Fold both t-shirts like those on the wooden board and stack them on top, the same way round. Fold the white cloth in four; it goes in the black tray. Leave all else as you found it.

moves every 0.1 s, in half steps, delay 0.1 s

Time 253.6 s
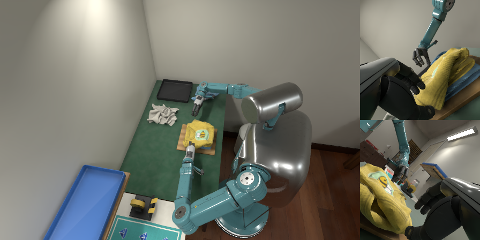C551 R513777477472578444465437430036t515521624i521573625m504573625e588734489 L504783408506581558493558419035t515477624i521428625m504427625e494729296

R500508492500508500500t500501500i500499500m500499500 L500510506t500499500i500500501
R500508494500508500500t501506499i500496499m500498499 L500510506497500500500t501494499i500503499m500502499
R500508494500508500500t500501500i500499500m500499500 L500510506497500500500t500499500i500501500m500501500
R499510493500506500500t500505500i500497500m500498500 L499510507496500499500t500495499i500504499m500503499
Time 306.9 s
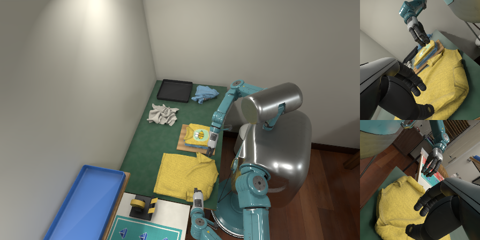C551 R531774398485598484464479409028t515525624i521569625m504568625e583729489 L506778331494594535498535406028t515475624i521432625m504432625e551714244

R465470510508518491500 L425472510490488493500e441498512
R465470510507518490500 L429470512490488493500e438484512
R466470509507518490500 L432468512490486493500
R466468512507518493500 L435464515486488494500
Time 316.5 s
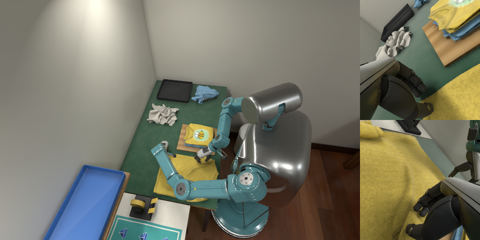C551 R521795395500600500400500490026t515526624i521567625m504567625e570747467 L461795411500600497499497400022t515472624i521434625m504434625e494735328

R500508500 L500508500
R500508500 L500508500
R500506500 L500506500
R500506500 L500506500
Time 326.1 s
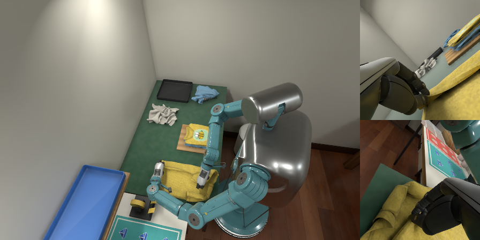C551 R518794355500600500443500418000t516545621i520555624m504552622e549737445 L455794386503581559496559419000t513455622i522447624m504445625e508751304

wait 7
L500500500t506473486
Rt502517492i500485493m500497499 L500498497t505481491i498514493m501508496
R500498500t500499500i500499499m500506502 L499496496t503500499i499500498m500498499
R500496497t499490503i500504501m500507503e506508497 L499494493t502508502i498496500m500498500
R500494497t498482503i499511501m500513503e507514496 L497494492t501516503i499490501m500492500
R500492497t499487503i499505501m500505502e507514496 L497494489t502520503i498486501m500488500
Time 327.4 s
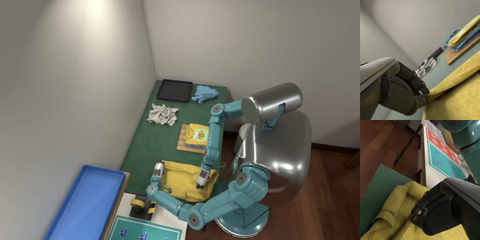C551 R517793354500600500443500418000t516543622i521557625m504556624e549738445 L455794386503581559496559419000t514457622i522445624m504443625e508751303

R499486496t500489501i500507500m500507500e506510494 L499494487t501513501i499489501m500491500
R500482497t500494500i500506500m500506500e506506494 L497492486t500505500i499496500m500496500
R500478497e504506496 L497490486
R500478500i500503500m500503500e503504497 L497488486
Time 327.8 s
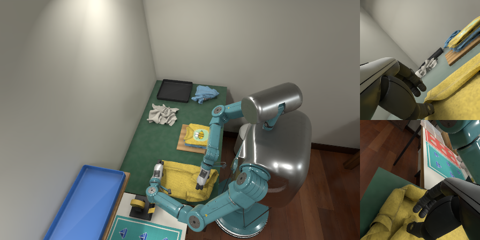C551 R517790354500600500443500418023t515528625i521565625m504566625e550740444 L455792383503581559496559419026t515474624i520432625m504433625e508750301

R500486500e501502499 L499492490t500499500
Re500502500
hold
hold
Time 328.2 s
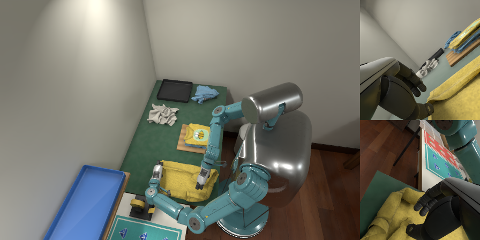C551 R518788354500600500443500418028t515526624i521568625m504569626e551741444 L455791381503581559496559419024t515473624i521433625m504433625e508750299

hold
R499490501 L500490497493498501500
R497480506500504500500 L499478493486498500500
R496470513500506500500 L499466490479496502500e483464460
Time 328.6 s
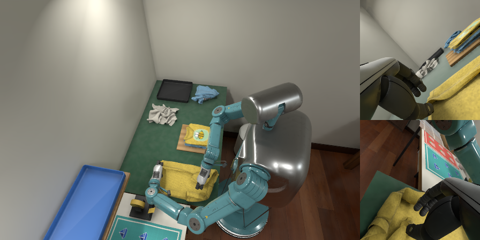C551 R517787354500600500443500418028t515526624i521568625m504569626e551741444 L454790381503582557496557418024t515473624i521433625m504433625e508749298

R493464518501508501500 L500458486475496500500
R492460523501508501500 L501456482473494502500
R492460526501508499500 L501456479475494500500
R490462530501508499500 L504456479479494499500
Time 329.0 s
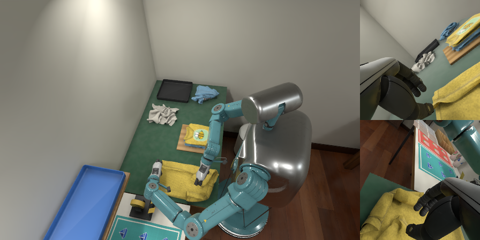C551 R516780357499600500439500421028t515526624i521568625m504569626e550738447 L454782377500591542499542409024t515473624i521433625m504433625e504741289

R490462535500508500500m500499500 L507458476482492499500
R488464544500508500500 L513458473484490499500
R488464550500508500500 L517458469484490499500
R486464554500510500500 L522458466484490499500
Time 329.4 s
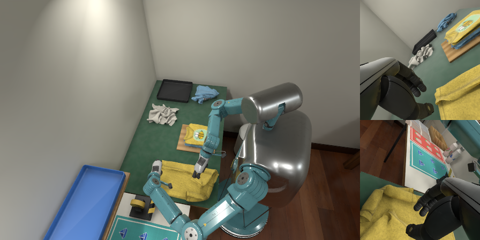C551 R514772365500600500434500425027t515526624i521568625m504568625e549734452 L456774372499596529505529404024t515473624i521433625m504433625e502733282

R486464559500510500500t500501500i500499500 L527460464486490497500
R485466567501508499500 L531460463486490497500
R483466571501508499500 L534462460483490497500
R482470569500508500500 L535466462484490499500
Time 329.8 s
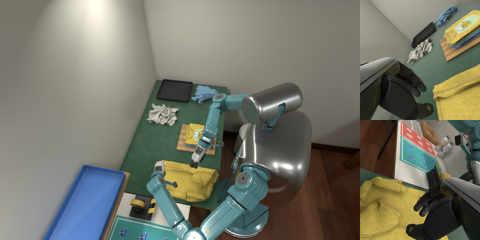C551 R511764377500600500429500429026t515526624i521568625m504568625e552730462 L461765364498598518512518402024t515473624i521433625m504433625e504724273

R483474565500508500500 L532468464487492499500
R486478554500506500500 L527476470491494497500
R490484538500504500500 L520482477493496499500
R494494520 L511492489496498499500
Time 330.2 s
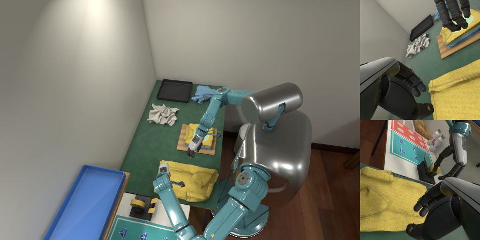C551 R507758391500600500426500433026t515526624i521567625m504568625e556726471 L468759356498600509519509402024t515473624i521433625m504433625e507717266

R499498507
hold
hold
R484504496 L510506496
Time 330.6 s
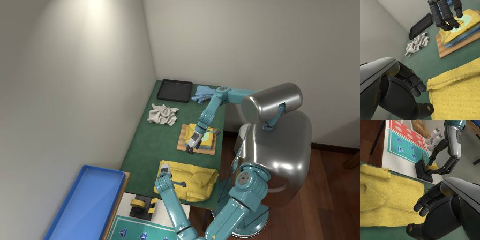C551 R507757393500600500425500434026t515526624i521567625m504568625e557726473 L469758354498600507520507402024t515473624i521433625m504433625e507716265

R467508493 L520512491
R450512488500498500500e476492476 L530518484499502499500
R441516486m500499500 L535522481500504500500t500501500i501499500m500499500
R435518483500498500500 L541524479500504500500
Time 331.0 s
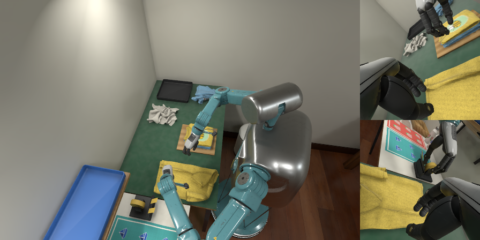C551 R501759392500600500426500433026t515526624i521567625m504568625e554725470 L473760353499600507519507402024t515473624i521433625m504433625e510714263

R435518483500498500500 L541524479
R435516483501498501500 L541526479501504499500
R433516485501498501500 L539526480t500501500
R432518483500498503500t500501500i500499500 L539524480500504500500
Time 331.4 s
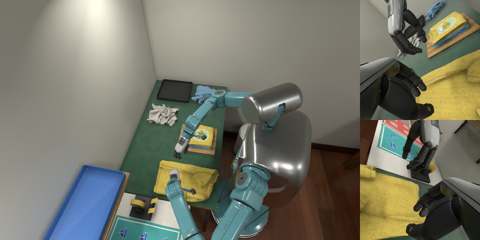C551 R487762388501600501427501432025t515526624i521567625m504567625e548724461 L481765348499600507517507402026t515474624i521433625m504432625e515709257

R435518483499498501500 L539524480499504499500i500499500m500499500
R441516483499498501500 L538524481
R446514486e477482455 L534520483500502500500
R459510490501498501500e481476465 L527516487500502500500
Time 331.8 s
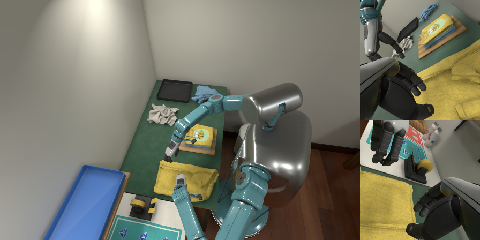C551 R474766385501600500428501431024t515527624i521566625m504567625e543723450 L490770344499600507515507401027t515474624i522432625m504432625e518704254

R469506495e486480475 L518510490
R483504497 L510506496
hold
L500500500
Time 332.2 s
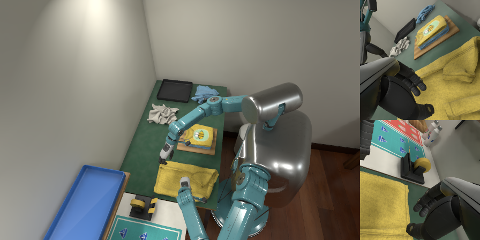C551 R467768383501600501429501430024t515527624i521566625m504567625e540719444 L494772342499600507514507401028t515474624i522432625m504431625e520701253

R500500500
hold
L499500501500502500500
R501500501 L500500503 B500500501
R503500506 L499500504 B500500503
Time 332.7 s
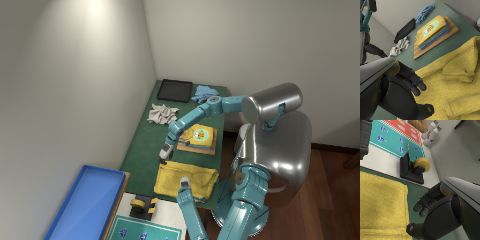C551 R467768383500600501429501430024t515527624i521566625m504567625e540719444 L494772342499600507513507401028t515474624i522432625m504431625e520701253

R501500510500502500500 L499500507 B500500504
R501500513 L499500510500502500500 B500501505
R500500514500504500500 L499500513500504500500 B500501506
R502500516 L497500511 B499501508
